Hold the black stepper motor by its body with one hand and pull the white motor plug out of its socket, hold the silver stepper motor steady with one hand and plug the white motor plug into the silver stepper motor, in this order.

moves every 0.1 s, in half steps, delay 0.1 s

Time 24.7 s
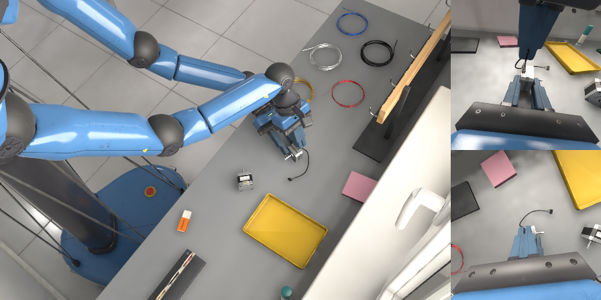C561 R521784405523593470424498435002e439723381 L516798408553537424418500443025e417734455

hold
hold
hold
hold
hold
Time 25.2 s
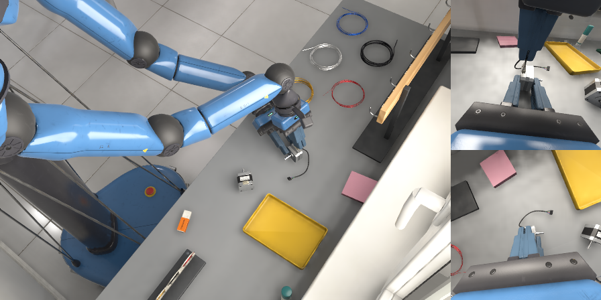C561 R521785405523593470424498435002e439723381 L516798408553537424418500443025e417734455

hold
hold
R498504501500500500509
hold
hold
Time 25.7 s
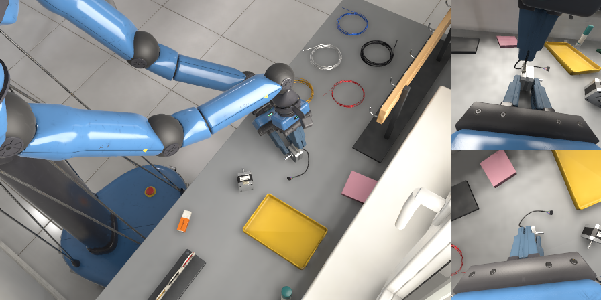C561 R521785405523593470424498434002e439723381 L516798408553537424418500443025e417734455

R499504498
R499506498
R499506498500500500509
R499508498
hold
